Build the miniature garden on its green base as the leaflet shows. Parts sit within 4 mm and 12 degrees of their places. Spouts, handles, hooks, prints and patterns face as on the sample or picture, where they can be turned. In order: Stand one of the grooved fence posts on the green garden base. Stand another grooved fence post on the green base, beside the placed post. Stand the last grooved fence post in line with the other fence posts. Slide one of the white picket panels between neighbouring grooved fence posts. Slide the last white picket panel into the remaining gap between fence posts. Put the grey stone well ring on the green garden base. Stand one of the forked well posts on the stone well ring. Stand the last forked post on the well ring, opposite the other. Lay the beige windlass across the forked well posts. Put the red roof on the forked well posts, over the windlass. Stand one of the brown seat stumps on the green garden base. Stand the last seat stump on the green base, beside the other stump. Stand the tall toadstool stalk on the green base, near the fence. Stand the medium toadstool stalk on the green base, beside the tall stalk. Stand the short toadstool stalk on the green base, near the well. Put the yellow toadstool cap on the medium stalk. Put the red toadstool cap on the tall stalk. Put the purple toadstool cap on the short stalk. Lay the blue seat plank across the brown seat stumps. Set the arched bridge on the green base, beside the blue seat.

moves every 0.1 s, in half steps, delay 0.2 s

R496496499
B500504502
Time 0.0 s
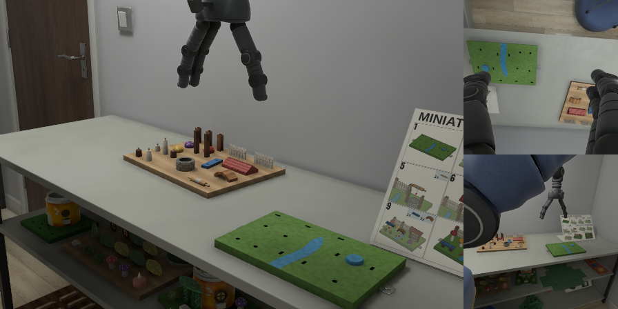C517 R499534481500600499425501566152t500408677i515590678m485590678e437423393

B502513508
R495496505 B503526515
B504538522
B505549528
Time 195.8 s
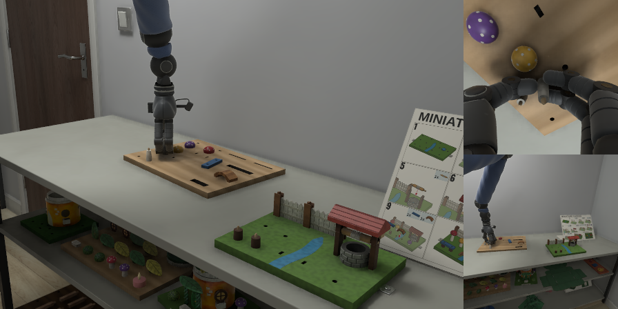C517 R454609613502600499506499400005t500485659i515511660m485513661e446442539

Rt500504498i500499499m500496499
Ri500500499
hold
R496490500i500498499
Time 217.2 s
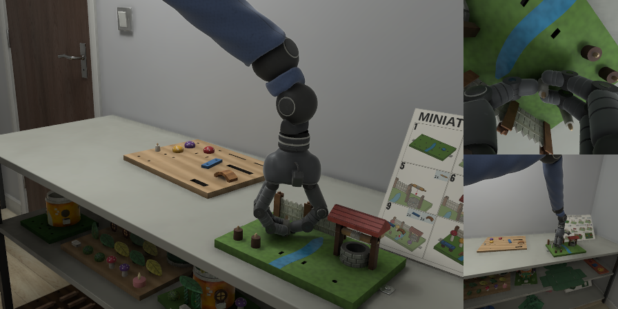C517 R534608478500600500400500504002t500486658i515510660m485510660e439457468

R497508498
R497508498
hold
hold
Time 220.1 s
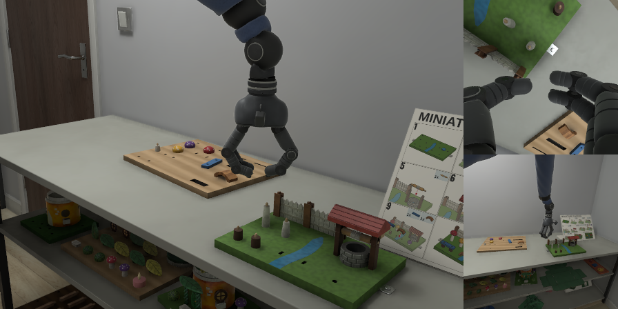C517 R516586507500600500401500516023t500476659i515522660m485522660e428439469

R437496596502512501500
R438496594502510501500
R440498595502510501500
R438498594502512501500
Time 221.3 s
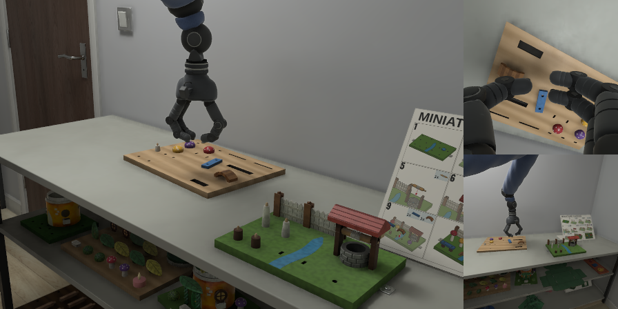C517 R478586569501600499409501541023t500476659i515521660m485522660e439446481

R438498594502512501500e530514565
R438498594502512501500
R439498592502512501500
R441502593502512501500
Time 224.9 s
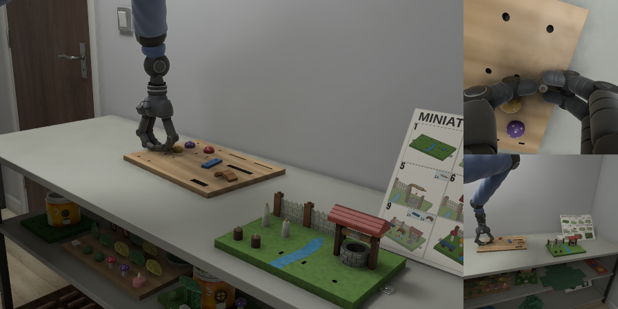C517 R447610620501600499420501560003t500485659i515511661m485512660e453454536

Rt500501498i500499498
Rt500503497i500497498m500498498
hold
R497490498
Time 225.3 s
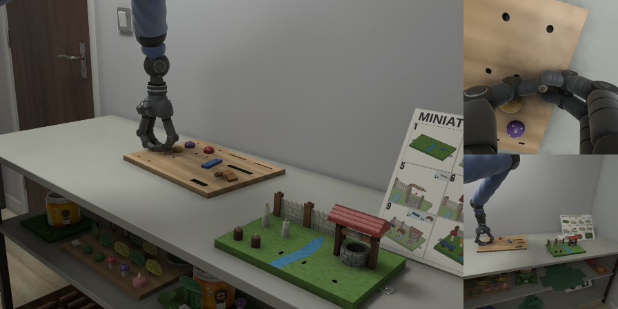C517 R447610620501600499420501560002t500486658i515510660m485510660e453454536

R497482498
R498476499t500503499
R497474501
R497474501m500497499
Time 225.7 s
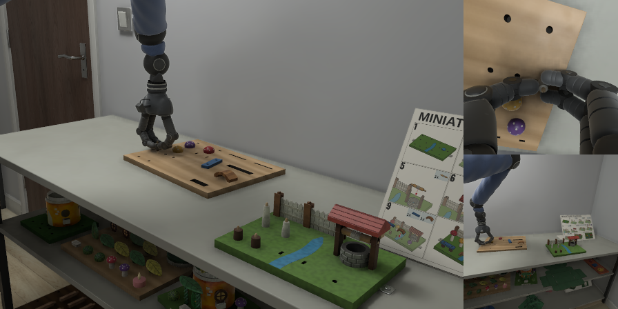C517 R447608619501600499420501560001t500486658i515509660m485510660e452452535

R497478501
R498486499
hold
hold
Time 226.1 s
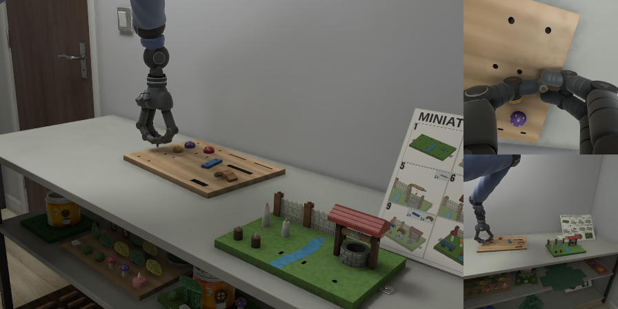C517 R447604620501600499420501560000t500487658i515509660m485510660e451450533

hold
R499482497
R502464492
R508450477
R518446460500502500500
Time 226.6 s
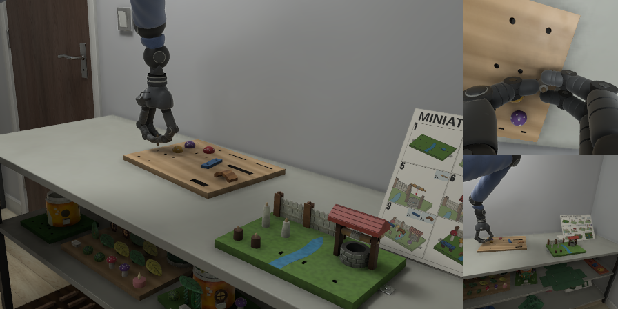C517 R447602619501600499420501560000t500487658i515509660m485510660e450449531

R529448440
R538452427500504500500
R542462420
R543468419498504499500e488508415
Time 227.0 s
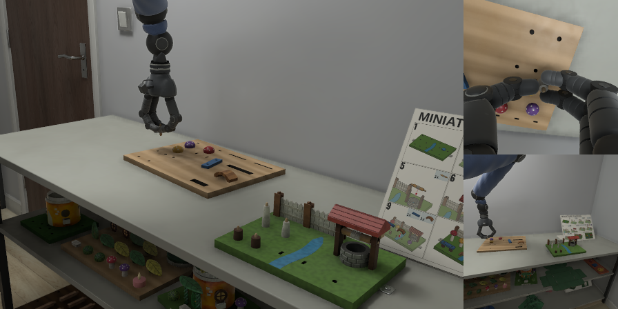C517 R453591609501600500420500560000t500487658i515509660m485510660e449448512

R546474418e482498426
R546478418498504499500e470472444
R546480414e467470449
R548480410498504499500
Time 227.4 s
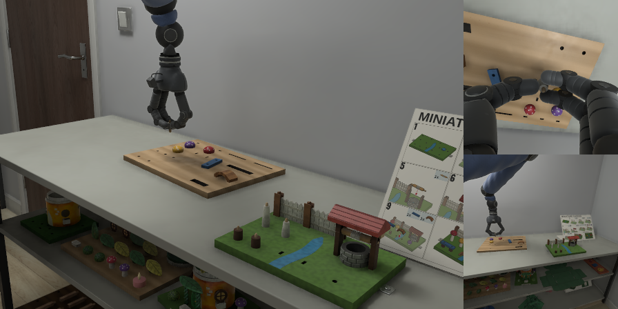C517 R463585592500600501422500563000t500487658i515509660m485510660e444446494

R550484407498504499500
R553488406498504499500
R552488408498504499500e471488454
R550490407498504499500e471484461
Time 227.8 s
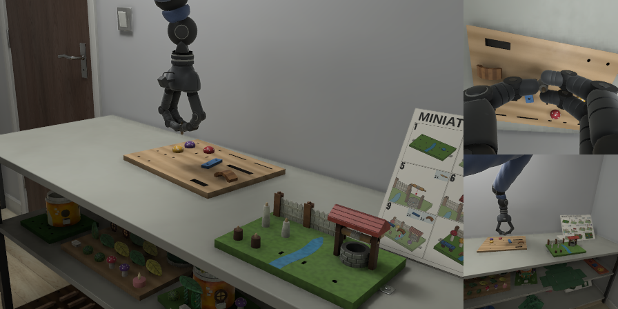C517 R474582572500600501424500565000t500487658i515509660m485510660e437444480

R550490407498504499500
R550492407498504499500
R551494405498504499500
R552494408
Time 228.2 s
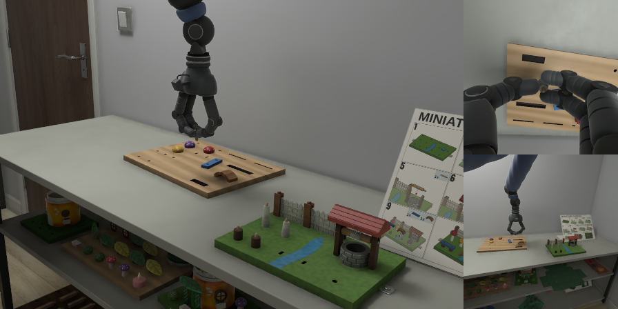C517 R485580552500600501426499567000t500487658i515509660m485510660e430440470

R552494408499504497500
R550496407
R550496407498504499500
R550496407498504499500
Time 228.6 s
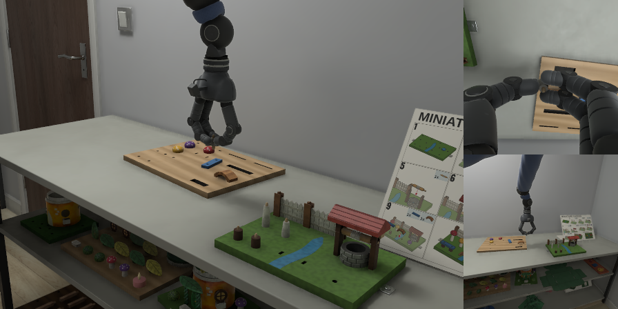C517 R497580532500600501428499569000t500487658i515509660m485510660e425438465

R550498407500504500500
R551498405500504500500e502506497
R551498405499504497500
R550498407499504497500
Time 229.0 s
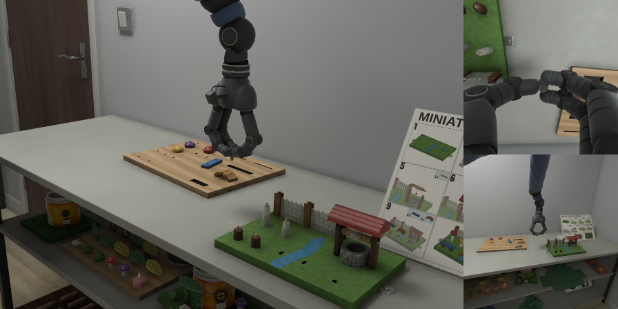C517 R508580512499600501430498571000t500487658i515509660m485509660e423438462

R549500408498504499500
R550502407498504499500
R550504407498504499500
R550504407499504497500
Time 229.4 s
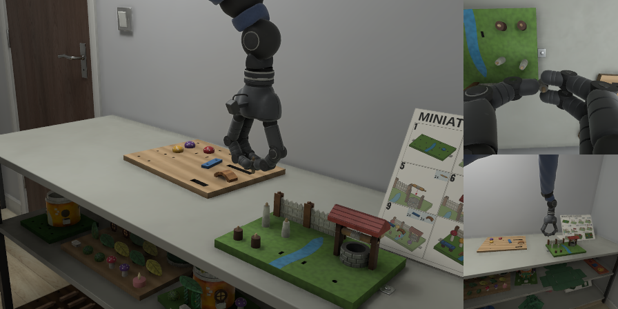C517 R520580491499600501432498573000t500487658i515509660m485509660e425440462

R549506408499504497500
R550508407500504500500
R550510407500504500500
R549514408498504499500
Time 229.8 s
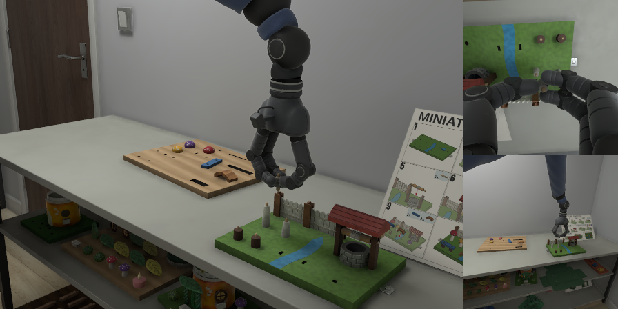C517 R531582471499600502434498575000t500487658i515509660m485509660e429446462

R548518410499504497500
R546522409499504497500
R541528418498504499500
R535532433
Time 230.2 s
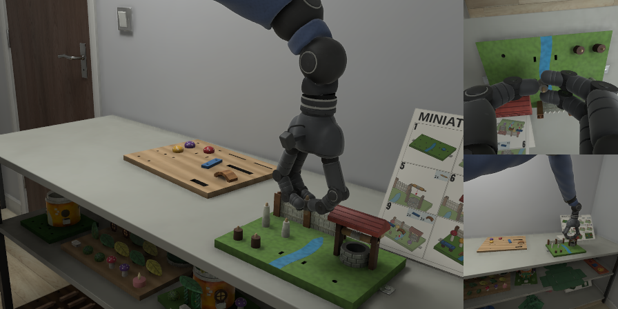C517 R542586451499600503436497577000t500487658i515509660m485509660e436458464

R526534450
R514534467499502497500
R505528482
R499518493
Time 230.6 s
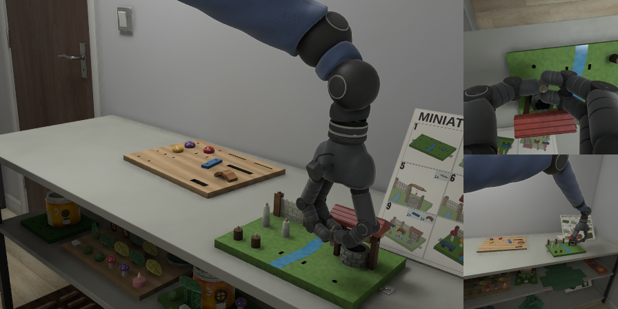C517 R550594438498600502438497578000t500487658i515509660m485509660e442470465

R499508497
R498502499498500499500
hold
hold
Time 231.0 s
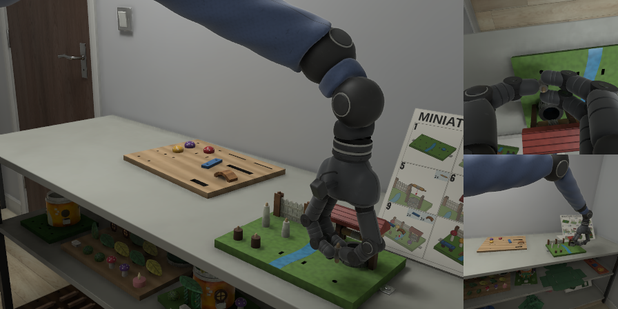C517 R551598436499600502438498579000t500487658i515509660m485509660e443473465

hold
R496504500
R495514502498500499500
R495524502
R496528500498500499500
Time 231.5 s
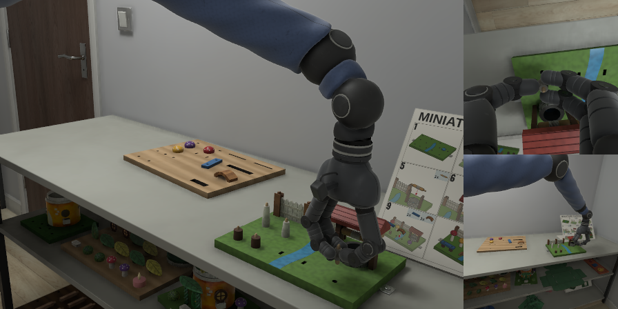C517 R551599436499600502438498579000t500487658i515509660m485509660e443473465

R496524500
R497514501
R497506501
R497506501
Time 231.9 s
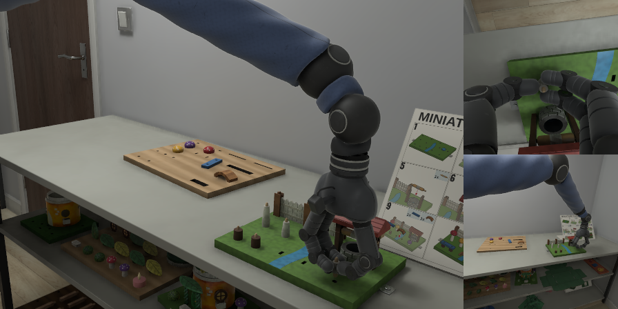C517 R551605436499600500438499579000t500487658i515509660m485509660e444476464

R496506500
R496506500
hold
hold
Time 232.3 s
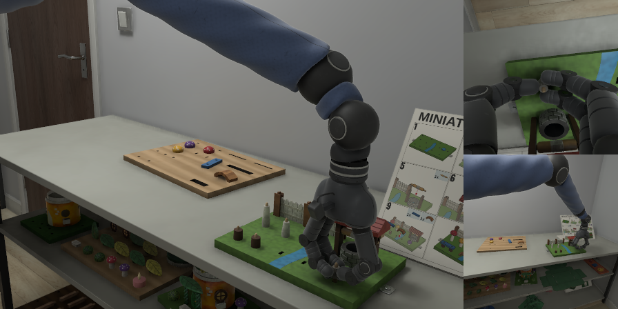C517 R551607436499600500438499579000t500487658i515509660m485509660e444478464

hold
R497500501
R497502501
R497506501
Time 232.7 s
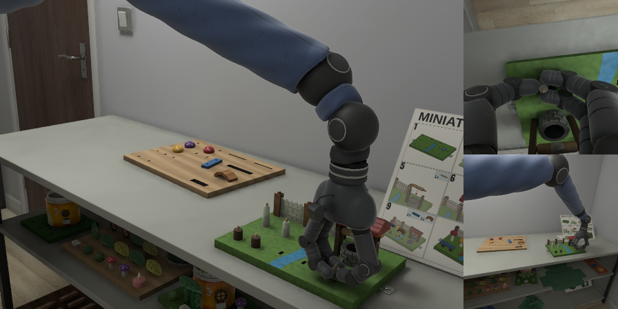C517 R551607436499600500438499579000t500487658i515509660m485509660e444478464

R496506500
R496506500
R497506501
R497508501
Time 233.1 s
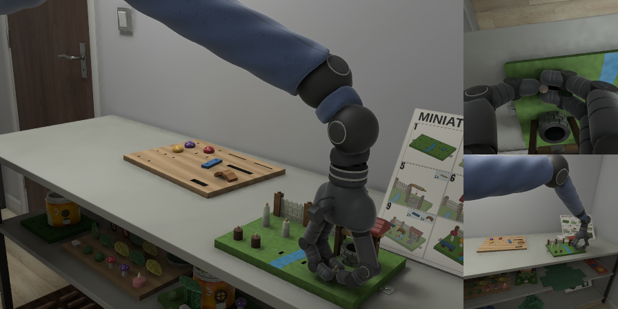C517 R551609436499600500438499579000t500487658i515509660m485509659e445479464

R496508500
hold
hold
R496502500
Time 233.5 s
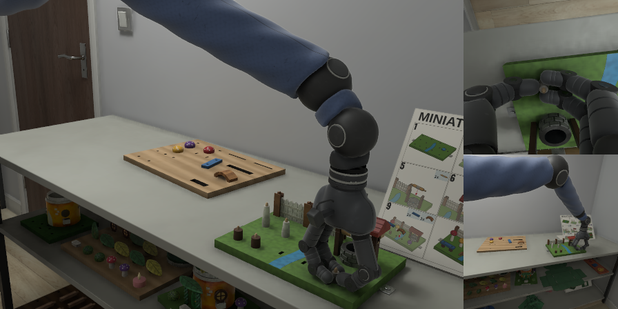C517 R551610436499600500438499579000t500487658i515509659m485509659e445480464

R497498501t500503499i500498499
Rt500500499i500501500m500502500
R496496500t500494501i500508501m500508501
Rt500490502i500512501m500512501
Rt500490502i500512501m500512501
Ri500509501m500508501
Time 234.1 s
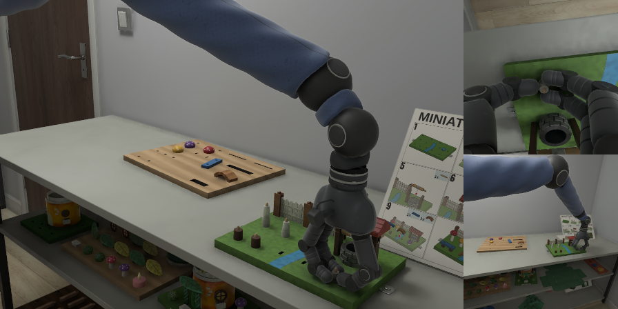C517 R551610436499600501438499579009t500483658i515514660m485515659e445479464

R497496501t500495501i500504500m500503500
R497494501t500496501i500502500m500502500
R496482503t500487501i500509500m500509500
R494464506t500485500i500511500m500511500
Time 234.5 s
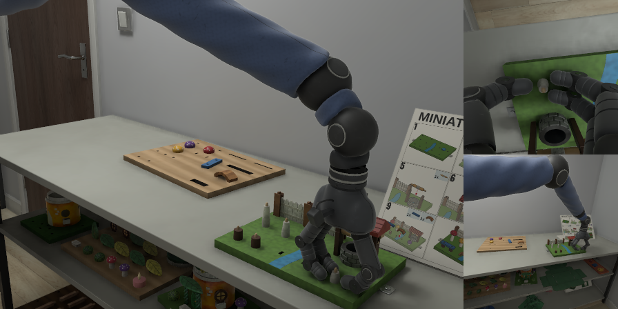C517 R551609436499600500438499579024t500476659i515522660m485522660e445479464

R488442516500498500500t500491499
R480430532500494500500t500498500
R471426555500490500500t500502500
R463432573500486500500
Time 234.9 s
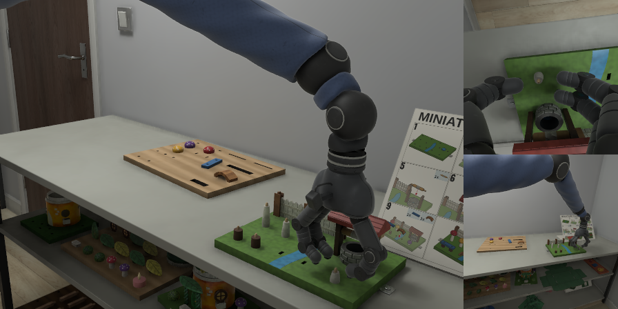C517 R549599439500600500437500577046t500464659i515533660m485532660e441469464

R457442586502482501500
R454452591502482501500
R452462594502482501500
R451468599502480501500
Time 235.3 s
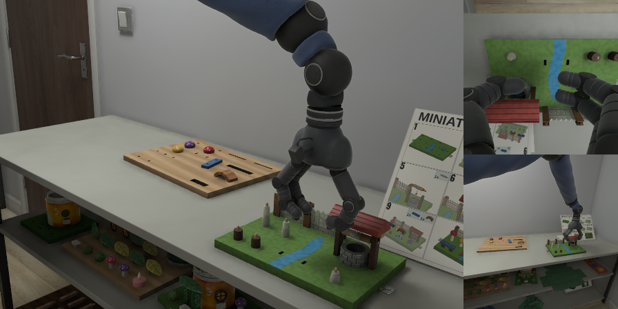C517 R541587457500600500428500569045t500465659i515533660m485533660e434452465

R450474601502480501500
R449478600502482501500
R449482600502482501500
R449484600502480501500
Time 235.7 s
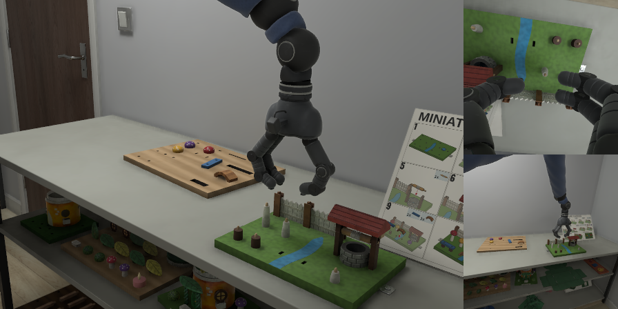C517 R530582479500600499419501558045t500465659i515533660m485533660e428441466

R448488601502480501500
R450488601502480501500
R448490601502480501500e506488526
R449492600502482501500
